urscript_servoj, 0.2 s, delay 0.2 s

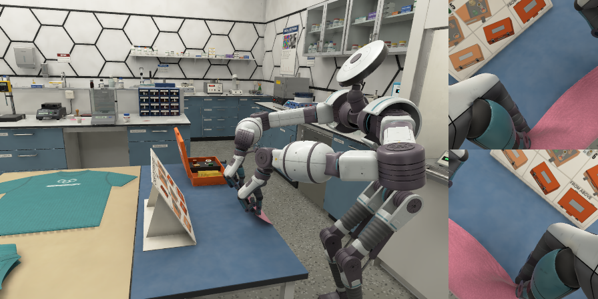R joints 104 31 -85 103 65 -79 55, 682 25 863, -35 -7 -94, 89 31 -35, 0, tips 19 49 154, 27 63 155, 9 56 79. L joints 112 62 -97 114 70 -67 54, 648 253 862, -35 -3 -94, -94 7 34, 0, tips 19 -48 154, 25 -63 155, 9 -56 79. Torso joints 423. Base. Camera 903 1322 1445, -10 -95 -28, -99 10 3
servoj([1.8113, 0.5327, -1.4863, 1.7994, 1.1340, -1.3751, 0.9658]) # right
rq_move(255) # right
set_thumb([0.019, 0.049, 0.154]) # right
set_index([0.027, 0.063, 0.155]) # right
set_middle([0.009, 0.056, 0.079]) # right
servoj([1.9628, 1.0782, -1.6965, 1.9983, 1.2212, -1.1752, 0.9475]) # left
rq_move(255) # left
set_thumb([0.019, -0.048, 0.154]) # left
set_index([0.025, -0.063, 0.155]) # left
set_middle([0.009, -0.056, 0.079]) # left
set_torso([0.423])
set_base([0.000, 0.000, 0.0000])

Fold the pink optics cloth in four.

servoj([1.8281, 0.4327, -1.4800, 1.5281, 1.1392, -1.2888, 0.8159]) # right
set_thumb([0.023, 0.070, 0.146]) # right
set_index([0.029, 0.043, 0.147]) # right
set_middle([0.009, 0.056, 0.078]) # right
servoj([1.9659, 0.9693, -1.6931, 1.7502, 1.2572, -1.0943, 0.8167]) # left
set_thumb([0.023, -0.068, 0.147]) # left
set_index([0.029, -0.044, 0.147]) # left
set_middle([0.009, -0.055, 0.079]) # left
